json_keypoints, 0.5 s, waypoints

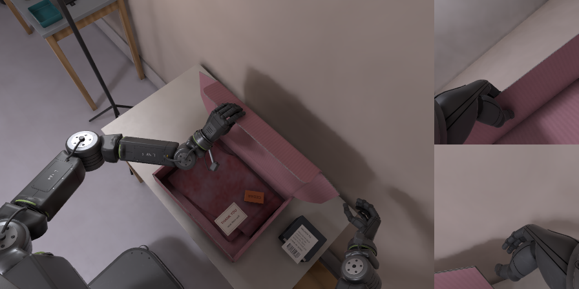R 760 -302 353, 44 75 -49, 87 -50 0, 28, tips 13 19 104, 18 59 105, 3 60 105, -10 60 102, -23 62 92. L 707 92 416, 99 -13 -7, -7 2 -100, 0, tips 13 -35 104, 17 -44 105, 3 -44 105, -10 -44 102, -23 -46 92. Base. Camera 339 -122 1140, 32 24 -92, 71 -70 6
{"right": {"points": [707.7, -392.3, 411.7, 739.2, -289.7, 352.8, 781.0, -313.8, 352.9], "thumb": [12.5, 18.7, 104.1], "index": [17.7, 59.3, 105.1], "middle": [3.1, 60.0, 105.0], "ring": [-10.3, 60.1, 102.3], "little": [-23.0, 62.4, 91.6]}, "left": {"points": [588.5, 107.9, 425.1, 706.4, 92.0, 406.4, 707.8, 91.6, 426.3], "thumb": [12.7, -34.8, 103.5], "index": [16.6, -44.3, 104.6], "middle": [2.7, -44.1, 104.8], "ring": [-10.4, -43.9, 102.4], "little": [-23.2, -46.2, 91.9]}, "base": [0.0, 0.0, 0.000]}

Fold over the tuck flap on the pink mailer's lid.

{"right": {"points": [709.1, -391.9, 411.9, 740.2, -289.5, 352.6, 781.7, -313.4, 352.4], "thumb": [12.7, 18.6, 104.0], "index": [17.7, 58.9, 105.1], "middle": [3.1, 60.3, 105.0], "ring": [-10.3, 60.0, 102.3], "little": [-23.0, 62.2, 91.6]}, "left": {"points": [603.6, 108.2, 348.0, 718.1, 91.5, 381.6, 710.8, 91.4, 400.2], "thumb": [16.6, -68.1, 82.5], "index": [16.5, -25.6, 94.4], "middle": [3.9, -35.2, 100.1], "ring": [-9.3, -36.7, 99.4], "little": [-21.6, -42.1, 90.7]}, "base": [-0.1, 0.0, 0.000]}
